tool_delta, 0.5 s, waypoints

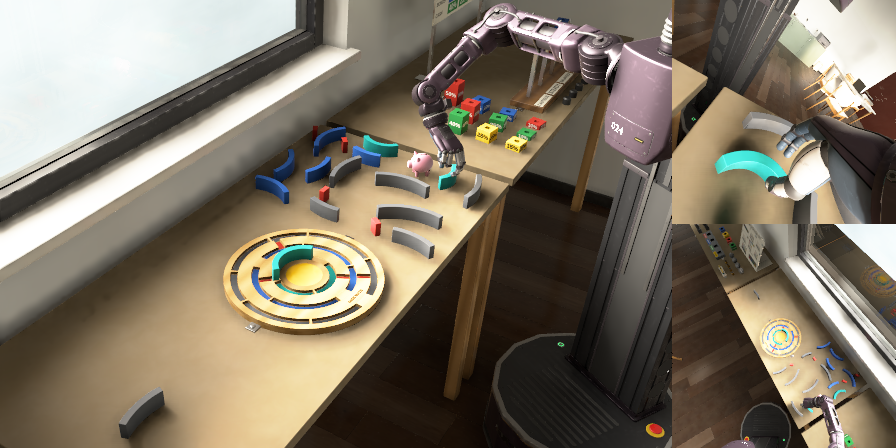R 325 991 1718, 0 100 0, 62 0 -79, 34, tips 12 16 104, 20 63 105, 5 62 106, -8 34 55, -18 32 50. Base. Camera 1847, 2 56 82, 100 -3 0

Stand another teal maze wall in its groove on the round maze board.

R501501523501500498484t500507500i500494500m500490499r500500500l500500500
